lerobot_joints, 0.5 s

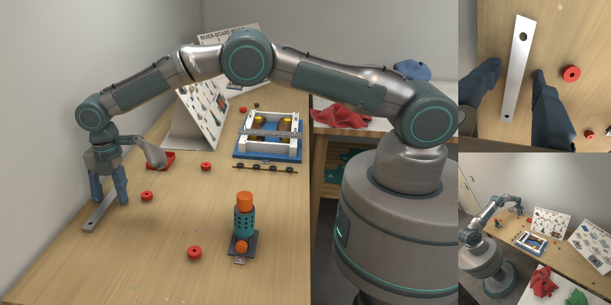R joints -4 67 50 0 69 -83, 746 53 13, -11 0 -99, -99 4 11, 58. Torso joints 165. Base. Camera 355 831 598, 12 -87 -48, -99 -13 0
{"j1.pos": -4.2, "j2.pos": 66.6, "j3.pos": 50.0, "j4.pos": 0.2, "j5.pos": 69.2, "j6.pos": -83.4, "grip.pos": 64, "t1.pos": 165.0, "forward.pos": 0.0, "left.pos": 0.0, "turn_left.pos": 0.0}

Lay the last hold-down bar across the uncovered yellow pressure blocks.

{"j1.pos": -4.1, "j2.pos": 66.6, "j3.pos": 50.1, "j4.pos": 0.4, "j5.pos": 69.1, "j6.pos": -83.9, "grip.pos": 8, "t1.pos": 164.9, "forward.pos": 0.0, "left.pos": 0.1, "turn_left.pos": 0.0}
